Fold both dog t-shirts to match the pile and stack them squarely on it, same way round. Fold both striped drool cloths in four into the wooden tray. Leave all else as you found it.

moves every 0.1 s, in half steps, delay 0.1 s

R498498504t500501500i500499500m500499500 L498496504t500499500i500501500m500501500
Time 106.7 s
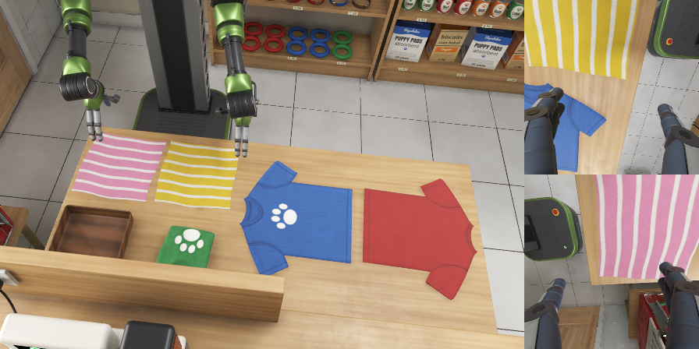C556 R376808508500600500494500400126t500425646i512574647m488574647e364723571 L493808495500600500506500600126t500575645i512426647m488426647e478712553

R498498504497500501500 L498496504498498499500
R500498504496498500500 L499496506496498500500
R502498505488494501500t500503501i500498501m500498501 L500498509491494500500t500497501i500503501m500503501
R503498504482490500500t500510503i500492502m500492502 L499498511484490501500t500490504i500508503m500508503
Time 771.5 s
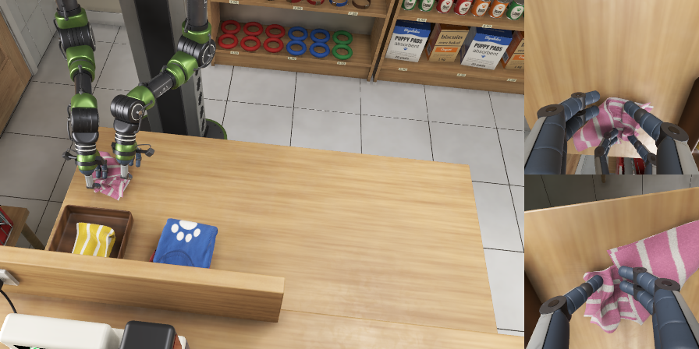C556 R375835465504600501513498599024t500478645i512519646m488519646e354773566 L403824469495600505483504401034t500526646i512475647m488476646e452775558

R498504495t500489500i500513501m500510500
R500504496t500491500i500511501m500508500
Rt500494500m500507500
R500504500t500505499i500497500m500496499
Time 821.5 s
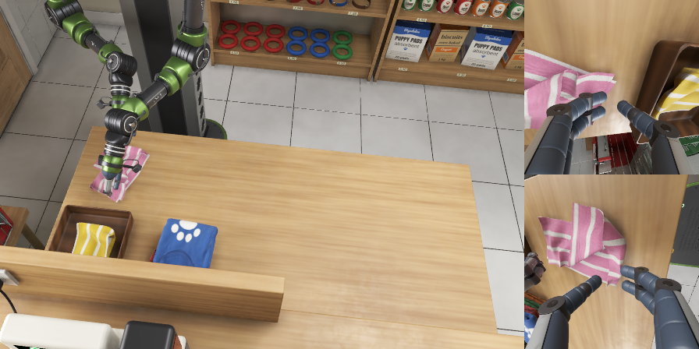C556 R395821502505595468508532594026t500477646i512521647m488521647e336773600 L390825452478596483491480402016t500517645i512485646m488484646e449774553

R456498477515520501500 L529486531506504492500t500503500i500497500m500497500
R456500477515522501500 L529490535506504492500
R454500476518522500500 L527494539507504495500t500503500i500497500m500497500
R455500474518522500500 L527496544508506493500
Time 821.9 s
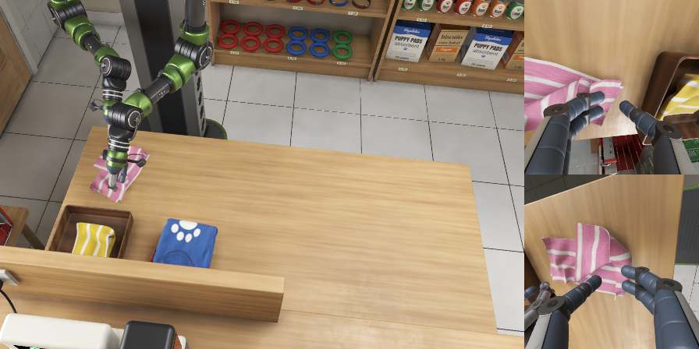C556 R389821498501597475517524596027t500477646i512522647m488521647e339774598 L394823456481597486488484402022t500520645i512482647m488481646e451774556

R457500475518524500500m500501500 L526498550506506492500t500503500i500496500m500497500
R459500474516524499500 L526498554506506492500
R463500476514524499500 L526498559506506492500t500503500i500496500m500496500
R466498478514522499500 L524498562506506492500
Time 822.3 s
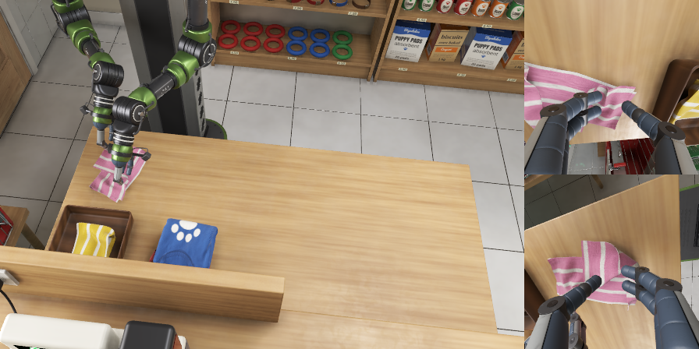C556 R382822494499599485529515595027t500477646i512522647m488522647e344775594 L398823463484598490485488402028t500523645i512478647m488478646e454775560

R472500481513520498500 L525498565506508492500t500503500i500497500m500496500
R476502481513518498500 L524498567506508492500
R481504481511516497500 L525498565505508491500t500503500i500497500m500497500
R482508482511516497500 L523498564505506491500
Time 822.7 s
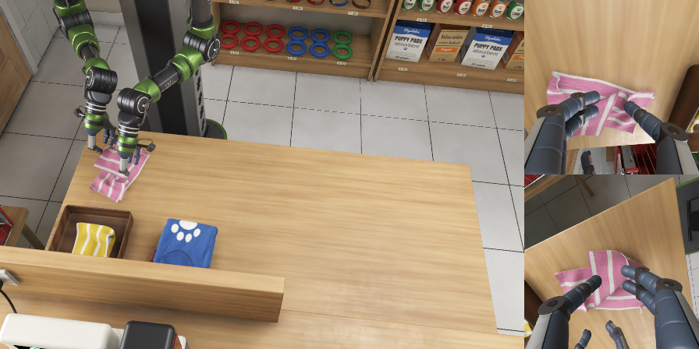C556 R377822491499600492539508592027t500477646i512522647m488522647e347775589 L402823473488599494481492402035t500526646i512475647m488474646e457775567

R482512482510516498500 L520498560505506491500t500503500i500498500m500498500
R485516481510518498500 L518500557505506491500
R487518482508516497500 L516500551505506491500t500502500i500498500m500498500
R488518485508516497500 L512500545504504493500m500499500
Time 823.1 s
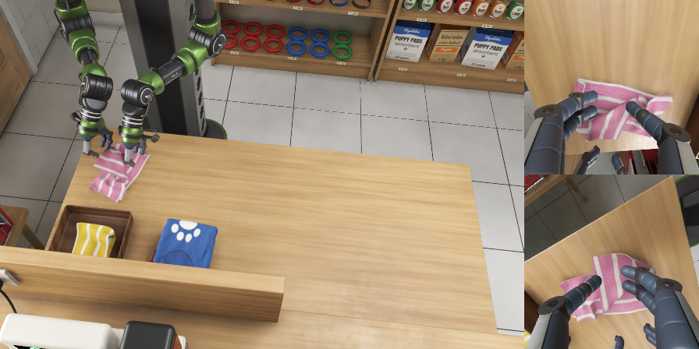C556 R374824488500600498547502588027t500477646i512522647m488522647e349775584 L405823482492600497477495403040t500529646i512472647m488472646e461775573

R490518488506512497500 L511500540504504493500m500499500
R491514491505510498500 L508500531
R495510493 L507504526503502495500t500501500i500499500m500499500
R497506496503504499500 L506508523503502495500
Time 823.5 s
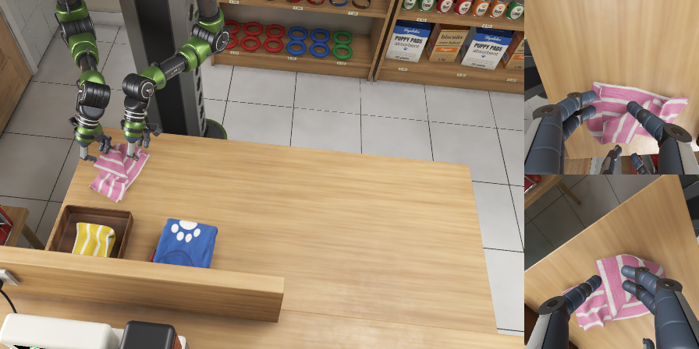C556 R373826485501600502554498584027t500477646i512522647m488522647e351775580 L407823488496600499475498403042t500530646i512471647m488471647e464775576

L504512522
L503516520500502496500
L502516517500502496500
L502514513
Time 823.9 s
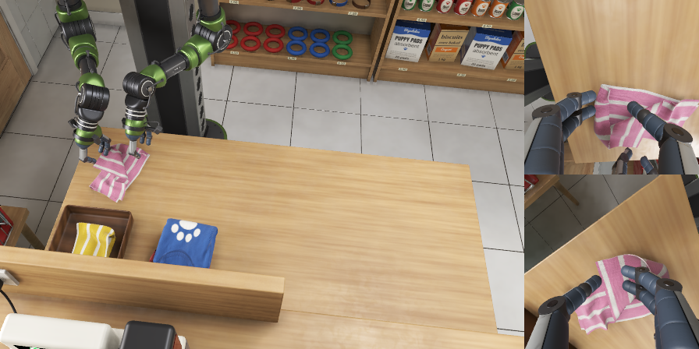C556 R372827485502600503555496583027t500477646i512522647m488522647e351775579 L408824492498600500474499403044t500531646i512470647m488470647e465774577

L502510510
hold
L502504505
hold
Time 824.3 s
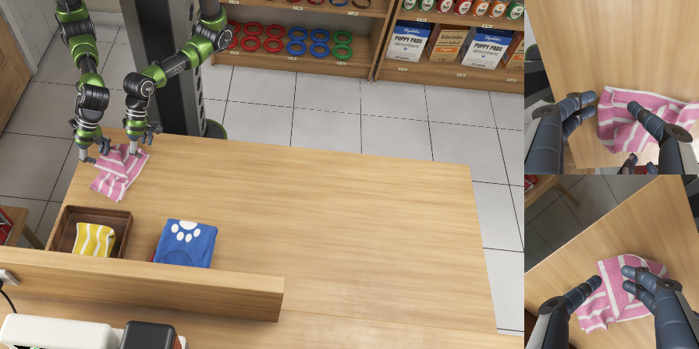C556 R372827485502600503555496583027t500477646i512522647m488522647e351775579 L408826493500600500473500404044t500531646i512470647m488470647e466774578

hold
hold
R501500503 L499500502
R500502504 L499502502
R500508504 L499506502
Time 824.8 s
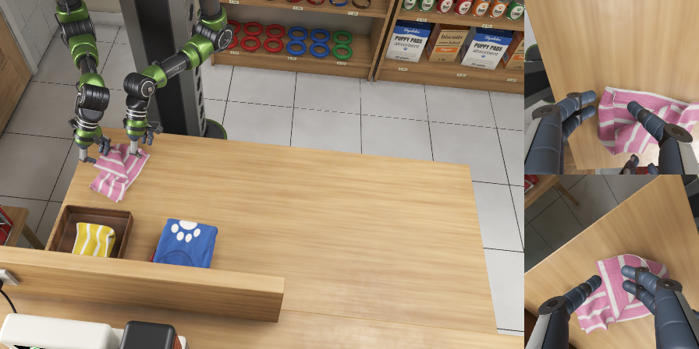C556 R372827485502600503555496583027t500477646i512522647m488522647e351775579 L408827493500600500473500404044t500531646i512470647m488470647e466774578

R499512506 L499510502
R501516507 L501514503
R501518507 L500518504
R503520508 L500520504
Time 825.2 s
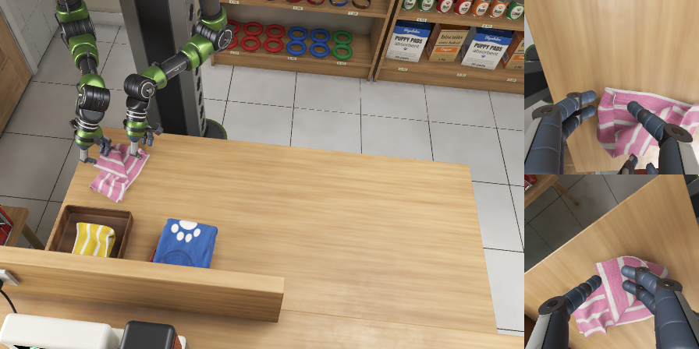C556 R372829485502600503555496583027t500477646i512522647m488522647e351775579 L408828493500600500473500404044t500531646i512470647m488470647e466774578

R503522508 L498522504
R502522510 L498522504
R500522509 L498520504
R501520507 L498518504
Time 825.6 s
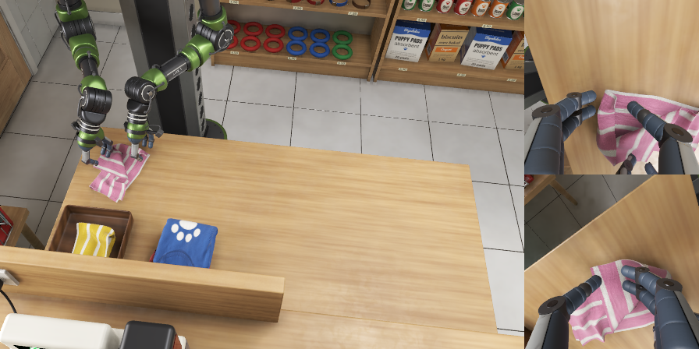C556 R373833487502600503555496583027t500477646i512522647m488522647e351775580 L408832494500600500473500404044t500531646i512470647m488470647e467774578

R501518507 L500516504
R502512505 L501512503
R500510504 L501508503
Rt500499500
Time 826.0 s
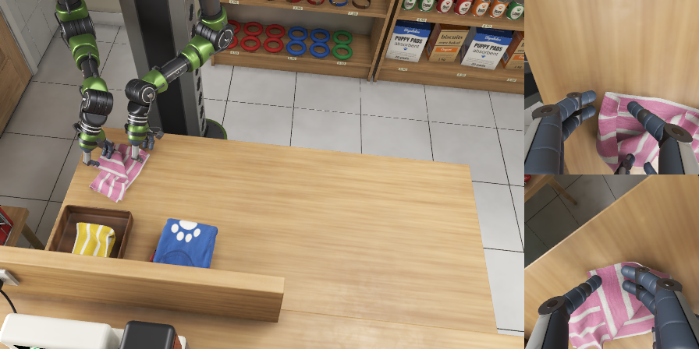C556 R373835487502600503555497583027t500477646i512522647m488522647e351775581 L408834494500600500473500404044t500531646i512470647m488470647e467774578

Rt500501500i500498499 Lt500499500i500501500
R500508504i500499499m500499500 Lt500496499i500503499m500503499
Rt500502499i500497499m500498499 Lt500499500i500501500m500501500
R500508504t500508497i500493498m500493498 Lt500494498i500504499m500504499
Rt500515494i500488496m500488496 Lt500499500i500502500m500502500
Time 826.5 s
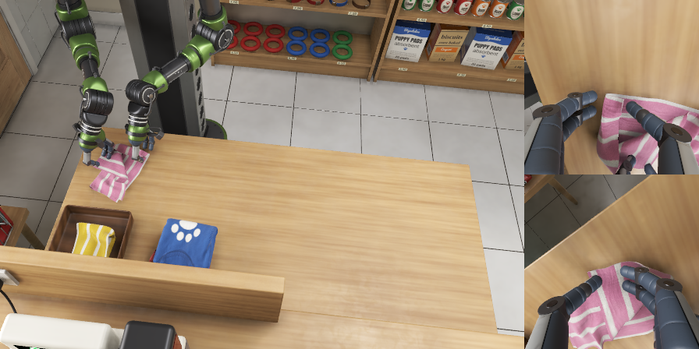C556 R373835487502600502555497583025t500478645i512520646m488521646e351775581 L408835494500600500473500404040t500529645i512472646m488472646e467774578

Rt500518493i500485495m500485495 Lt500494499i500504500m500504500
R501504503 Lt500502501i500499501m500499501
Rt500504500i500495500m500495500 Lt500502501i500499501m500499501
Rt500498503i500500502m500500502 Li500499500
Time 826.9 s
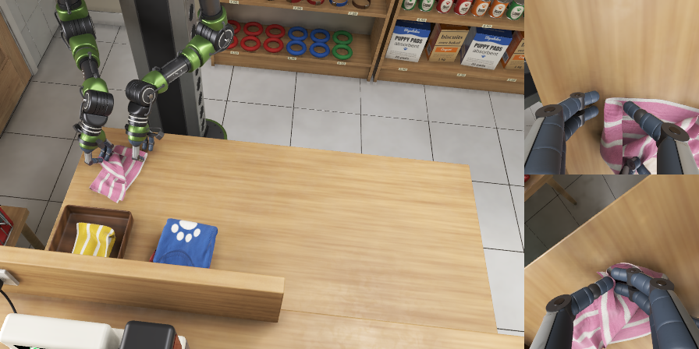C556 R373837487502600503555496583000t500494639i512507642m488509642e351775581 L408835494500600500473500404034t500525645i512474646m488474646e467774578

Rt500498503m500501502 L499500502t500498500i500502500m500502500
Rt500494503i500505502m500504502 Lt500492498i500507498m500507498
Rt500491504i500509503m500508503 Lt500497499i500503499m500503499
Rt500490504i500510503m500509503 Lt500491497i500507498m500507498
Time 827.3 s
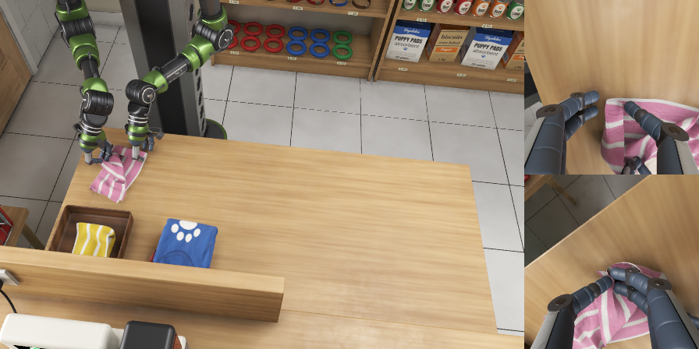C556 R373836487502600503555496583000t500492642i512507644m488509644e351775581 L408835494500600500473500404032t500525645i512476646m488475646e467774578

Rt500489504i500510503m500508503 Lt500503501i500498501m500498501
Rt500490503i500508502m500507502
Rt500492503i500505502m500504502 Lt500502502i500499501m500499501
Rt500493503 Lt500494499i500505499m500505499
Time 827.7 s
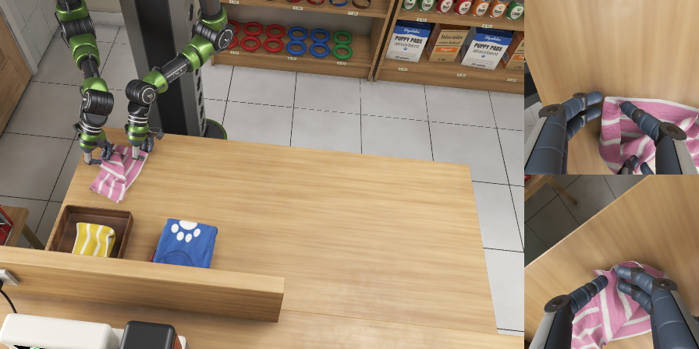C556 R373836487502600503555497583014t500486644i512516646m488516646e351775581 L408835494500600500473500404029t500523645i512478646m488477646e467774578

Rt500499501i500499500m500499500 Lt500497500i500502500m500502500
Rt500505498i500494498m500494498 Lt500491497i500508498m500508498
Rt500511495i500489496m500489496 Lt500499500i500500501m500501500
Rt500516492i500485494m500486494 Lt500493498i500506499m500506499
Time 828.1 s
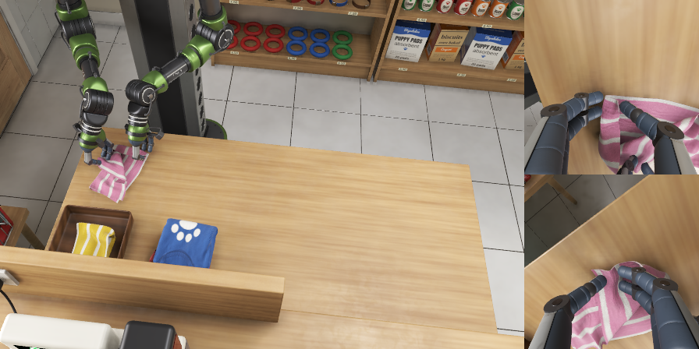C556 R373836487502600502555497583014t500485644i512516646m488516646e351775581 L408835494500600500473500404021t500519644i512481646m488481646e467774578

Rt500513495i500489496m500489496 Lt500488496i500510497m500510497
R499502502t500506498i500494498m500494498 Lt500504502i500499501m500498501
Rt500507497i500494498m500493498 Lt500505503i500498502m500498502
Rt500508497i500493498 Lt500501501i500500501m500500501
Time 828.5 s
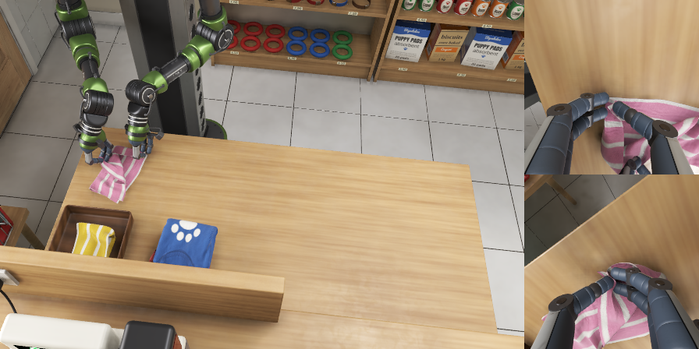C556 R373836487502600503555496583000t500494641i512508643m488508643e351775581 L408835494500600500473500404006t500511642i512488644m488488644e467774578

Rt500509496i500492497m500492497 Lt500489496i500508497m500508497
Rt500510496i500491497m500490497 Lt500482491i500514494m500514494
R499504502t500511495 Lt500484493i500513495m500513495
Ri500490496m500490496 Li500509497m500509497
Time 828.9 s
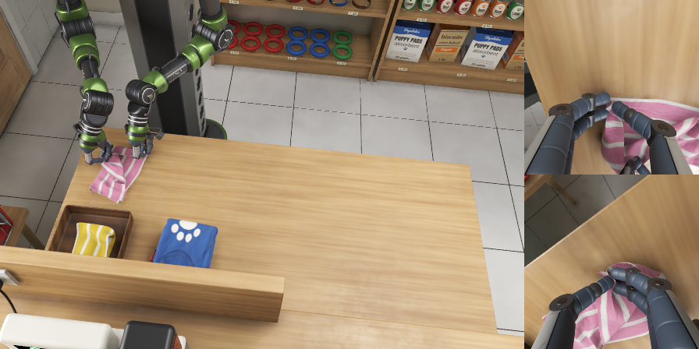C556 R373836487502600503555496583000t500494641i512507644m488508644e351775581 L408835494500600500473500404000t500506641i512492643m488491643e467774578

Rm500489496 Li500506498
Rt500512495 Lt500492497i500506498m500509497
Li500507498m500510497
Rt500512494i500489496 Lt500491496
Rt500512494 Li500508497m500511496
Lt500490495
Ri500489495m500488495
Lt500489495
Lm500511495
Li500508496
Lm500512495
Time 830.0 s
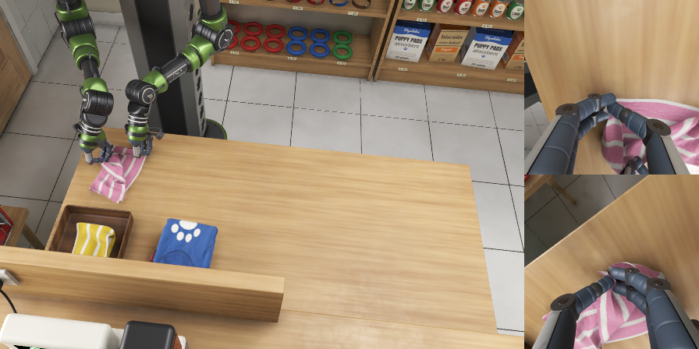C556 R373836487502600503555496583000t500495642i512507644m488507644e351775581 L408835494500600500473500404000t500503641i512497644m488494645e467774578

hold
Lt500489494i500509496
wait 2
L500498500
R499502502 L500496500
R499500502 L500494500
R499496502 L499492502
R499492502 L499490502
R501486503 L501488503
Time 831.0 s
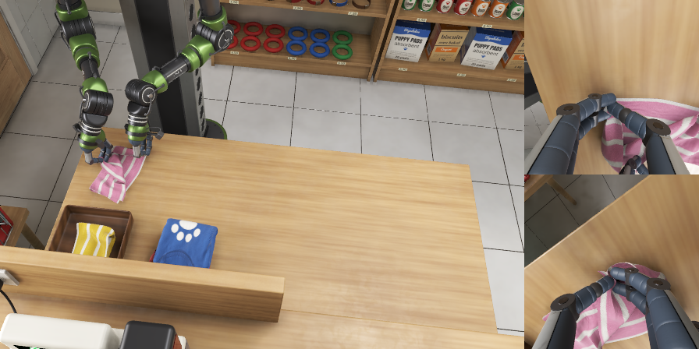C556 R373836487502600503555496583000t500495642i512507644m488507644e351775581 L408834494500600500473500404000t500503641i512497644m488494645e467774578

R501482503i500489495 L501484503
R501478503497502501500 L503482504500498500500
R500476500 L504480502500496500500
R499472497497504501500 L504476502500492500500
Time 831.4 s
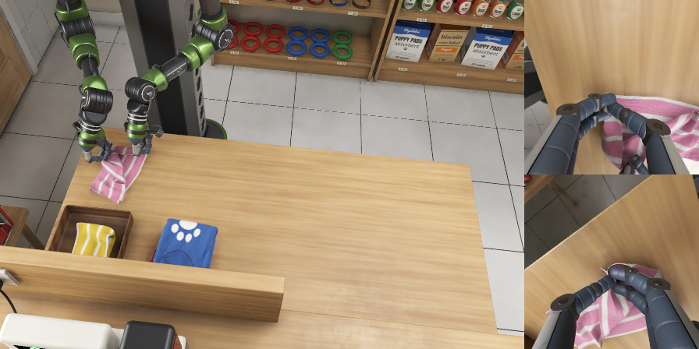C556 R373833487502600503555497583000t500495642i512507644m488507644e350775581 L408832494500600500474500404000t500503641i512497644m488494645e467774579

R499470497499506502500 L506472501500490500500
R500466496499508502500 L505470503500488500500
R499464497499508502500 L507470504500488500500
R500464496497508501500 L507468504500488500500
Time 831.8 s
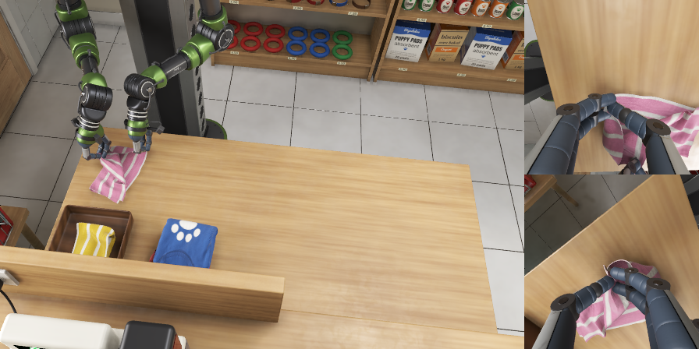C556 R373829487501600502558498582000t500495642i512507644m488507644e351775581 L409828494500600500479500402000t500503641i512497644m488494645e467774579

R499466497497508501500 L508468502500488500500
R499468497497508501500 L508470502500488500500
R499470497499508502500 L508472502500488500500
R499474497499506502500 L507476504501488498500
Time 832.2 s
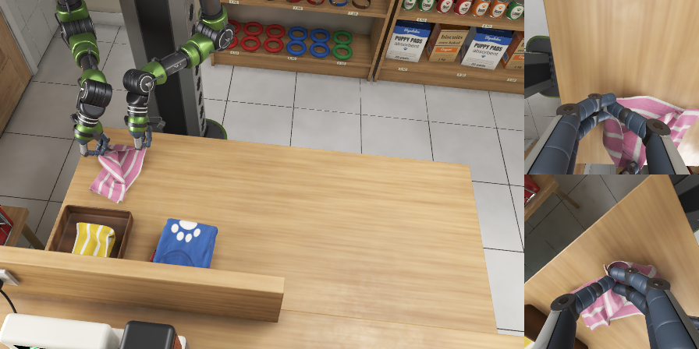C556 R373824486501600500561499579000t500495642i512507644m488507644e351775580 L410823494499600500485500401000t500503641i512497644m488494645e467774579

R499480497499504502500 L505480503
R498486499499504502500 L504486502500494500500
hold
L501496503498498499500
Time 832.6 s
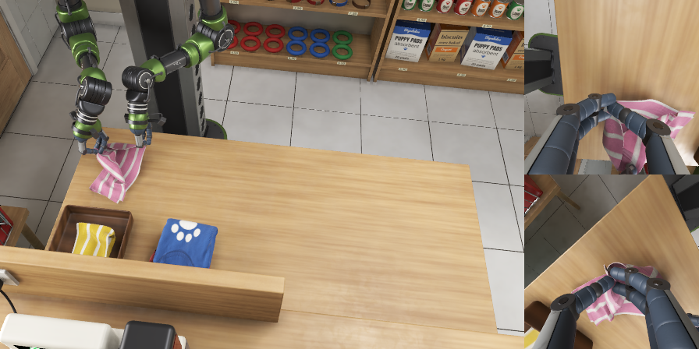C556 R372821485500600500563500577000t500495642i512507644m488507644e352775579 L411821495500600500490500401000t500503641i512497644m488494645e467774579

hold
hold
L499500502500500500500
hold
hold
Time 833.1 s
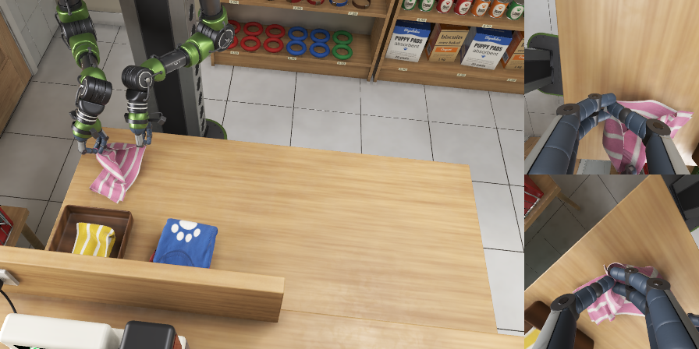C556 R372821485500600500564500577000t500495642i512507644m488507644e352775579 L411820495500600500490500400000t500503641i512497644m488494645e467774579

R502496501 L500496500500498500500
R501494498 L502494501
R502490496500502500500 L502490501500494500500
R501486494500504500500 L503486504500492500500
R501480494500506500500 L503480504500488500500
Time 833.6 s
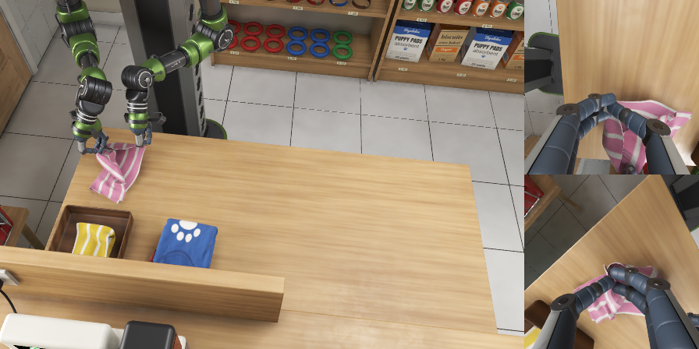C556 R373820485500600500564500577000t500495642i512507644m488507644e352775578 L411820495500600500491500400000t500503641i512497644m488494645e467774578

R502476492500508500500 L504476505500486500500
R503472490500510500500 L505472503500484500500
R504468488500510500500 L505468503500482500500
R504464484500510500500 L505466503500480500500
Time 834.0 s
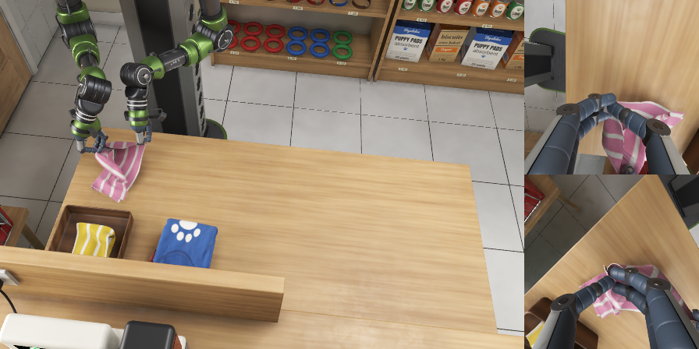C556 R373817484500600500567500574000t500495642i512507644m488507644e353775576 L412817495500600500498500400000t500503641i512497644m488494645e467774578

R504462484500512500500 L507464504500478500500
R503462481500512500500 L507460504500478500500
R505460482500514500500 L507460504500476500500
R503460481500512500500 L507458504500476500500
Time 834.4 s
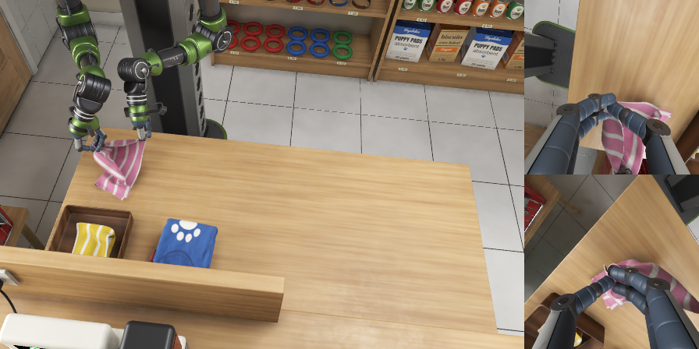C556 R373812481500600500571500570000t500495642i512507644m488507644e354774572 L413811495500600500509500400000t500503641i512497644m488494644e466774577

R504458484500512500500 L505458503500476500500
R502458483500512500500 L507460504501476498500
R504460484500512500500 L506460505501476498500
R504462484500512500500 L506462505501478498500
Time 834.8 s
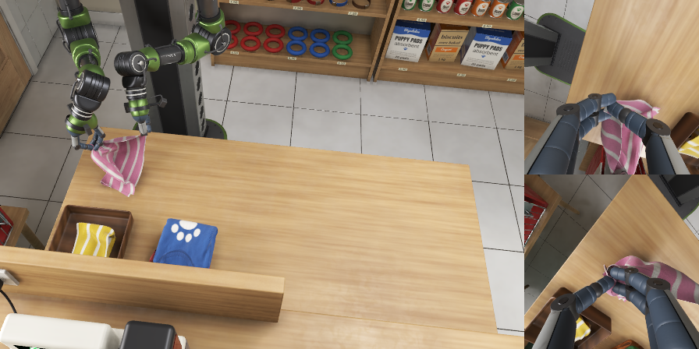C556 R374805478500600500576500566000t500495642i512507644m488507644e356773567 L414805495500600500522500402000t500502641i512497644m488495644e464775575

R503464486500512500500 L504464505500478500500
R503466486500510500500 L505466503500480500500
R502470488500510500500 L505470503500482500500
R502474488500508500500 L505474503500486500500
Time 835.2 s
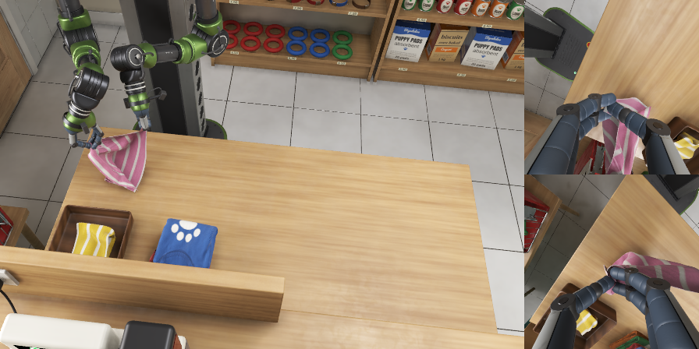C556 R375800475500600500579500561000t500495642i512507644m488507644e358772562 L414800496500600500533500406000t500502641i512497644m488495644e462775572

R503478490500508500500 L503478504500488500500
R501482494 L503484504500490500500
R502486496 L501488503
hold
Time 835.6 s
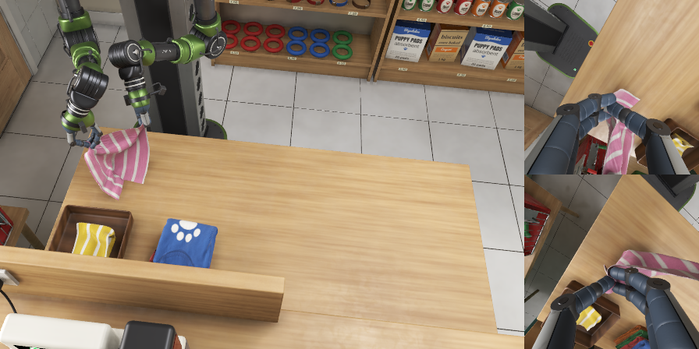C556 R375796473500600500582500557000t500495642i512507644m488507644e360771559 L415796496500600500540500408000t500502641i512497644m488495644e461775571

hold
hold
L501498503
hold
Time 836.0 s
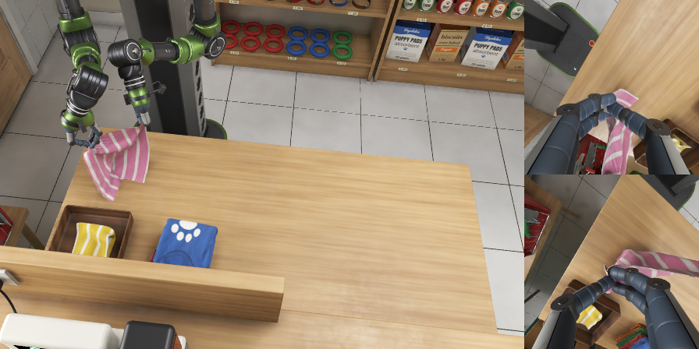C556 R375795473500600500582500557000t500495642i512507644m488507644e360770558 L415795496500600500541500409000t500502641i512497644m488495644e461775570

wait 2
R499496502 L499496502
R499484502e500486500 L499484502e498486499
R499468502e500468500 L499468502e500468500
R499448502e500452500 L499448502e498452499
R499434502e501442498 L501434503e497444496
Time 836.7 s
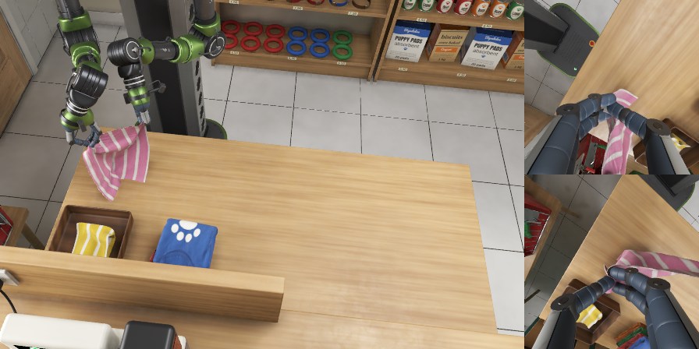C556 R375794473500600500582500557000t500495642i512507644m488507644e360769558 L415794496500600500541500409000t500502641i512497644m488495644e460774570

R501430503e502440496 L501430503e496442495
R499434502e501440498 L501434503e497442496
R499436502e501440498 L499436502e497442496
R499438502e500440500 L499438502e498442499
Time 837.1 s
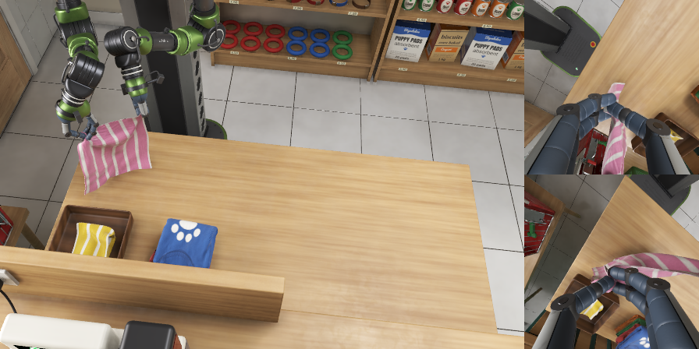C556 R375784473500600500582500557000t500495642i512507644m488507644e360760558 L415784496500600500541500409000t500502641i512497644m488495644e460765570

R499440502e500440500 L499440502e498440499
R501442503e500440500 L499442502e500440500
R501442503e499440502 L501444503e500440500
R501450503e498442504 L501450503e503440504
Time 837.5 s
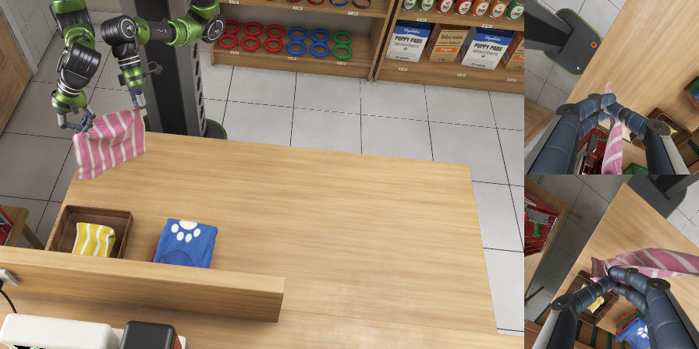C556 R375775473500600500582500557000t500495642i512507644m488507644e360751557 L415774496500600500541500409000t500502641i512497644m488495644e460756570

R499464502e498454504 L501464503e503452504
hold
hold
hold
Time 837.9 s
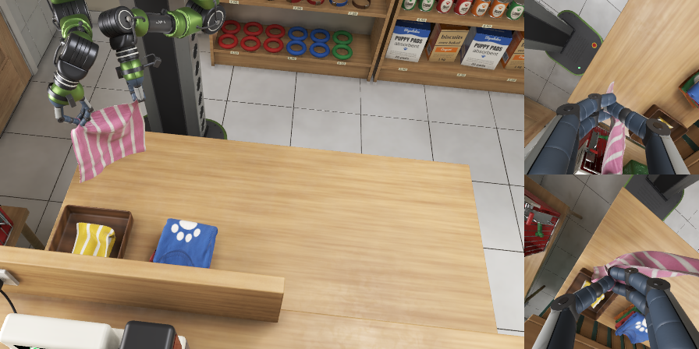C556 R375768473500600500582500557000t500495642i512507644m488507644e360743558 L415768496500600500541500409000t500502641i512497644m488495644e461748570

R499496502
hold
hold
hold
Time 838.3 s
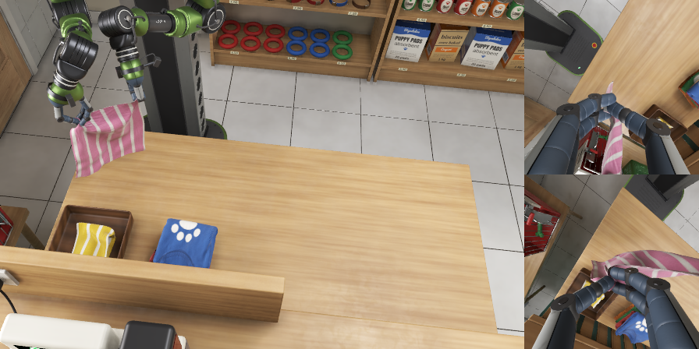C556 R375768473500600500582500557000t500495642i512507644m488507644e360743558 L415768496500600500541500409000t500502641i512497644m488495644e461748570

hold
hold
L499498502
hold
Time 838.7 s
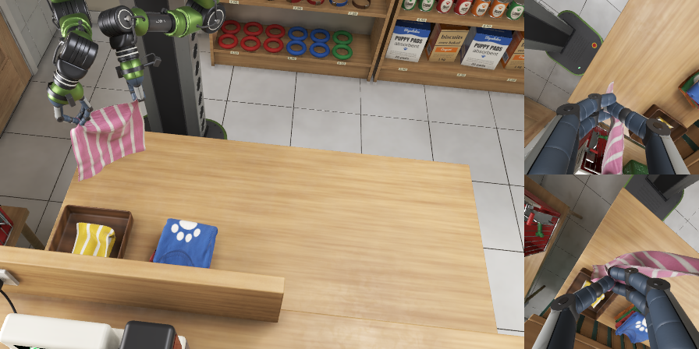C556 R375768473500600500582500557000t500495642i512507644m488507644e360743558 L415768496500600500541500409000t500502641i512497644m488495644e461748570

hold
hold
hold
hold
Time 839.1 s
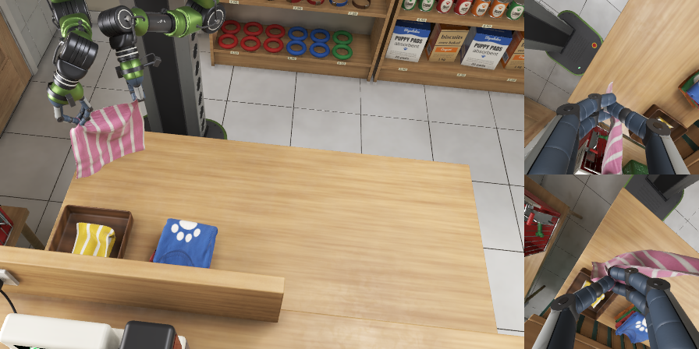C556 R375768473500600500582500557000t500495642i512507644m488507644e360743558 L415768496500600500541500409000t500502641i512497644m488495644e461748570

hold
hold
hold
hold
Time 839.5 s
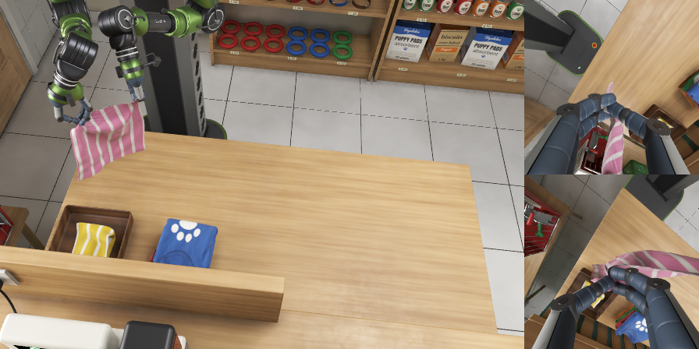C556 R375768473500600500582500557000t500495642i512507644m488507644e360743558 L415768496500600500541500409000t500502641i512497644m488495644e461748570

hold
hold
hold
hold
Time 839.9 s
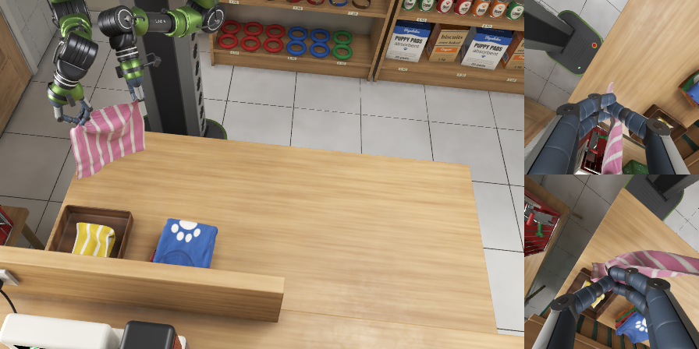C556 R375768473500600500582500557000t500495642i512507644m488507644e360743558 L415768496500600500541500409000t500502641i512497644m488495644e461748570

hold
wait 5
R500500504 L500498504
R501502507 L502500505
R501504512 L502500510
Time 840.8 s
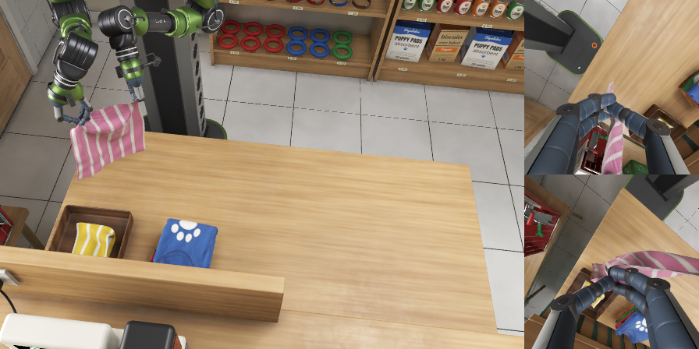C556 R375768473500600500582500557000t500495642i512507644m488507644e360743558 L415768496500600500541500409000t500502641i512497644m488495644e461748570

R501506516500502500500 L501502514500498500500
R500508521 L501504519
R500512525 L502506522
R501514528 L503508524
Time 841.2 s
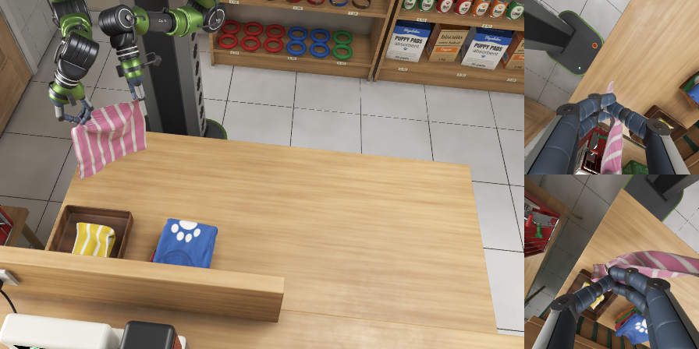C556 R375769475500600500583500556000t500495642i512507644m488507644e359744560 L415768497500600500541500409000t500502641i512497644m488495644e461748571

R499518531500502500500 L502508526498498499500
R500518534 L503508529
R500520534 L504510531500498500500
R501522537500502500500 L504510531500498500500
